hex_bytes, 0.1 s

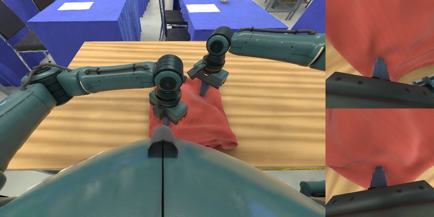R 164 395 366, 1 100 -1, -71 2 70, 0. L 14 395 230, 0 100 0, 70 0 -71, 0. Base. Head 0 54. Camera 1215, 0 81 59, 100 0 0

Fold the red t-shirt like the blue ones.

800800800800800800FFF800800800800800800FFF7DA87D801800800
